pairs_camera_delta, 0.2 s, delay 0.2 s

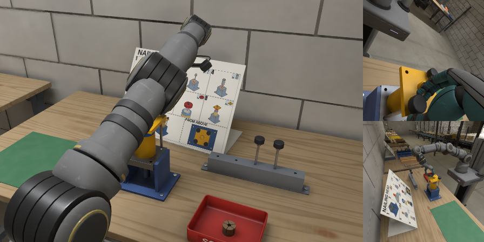R -56 -32 870, 0 88 48, -91 20 -37, 32, tips 12 17 104, 20 61 105, 6 62 105. Base. Camera 605, 0 -88 -47

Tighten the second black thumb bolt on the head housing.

position x=+1 y=+0 z=-1 rotation rx=-0.3 ry=-0.8 rz=-0.5 grip=-6 thumb thumb_x=+1 thumb_y=+5 thumb_z=+0 index index_x=+0 index_y=-5 index_z=+0 middle middle_x=+0 middle_y=-4 middle_z=+0 | base forward=+0 left=+0 turn_left=+0.0
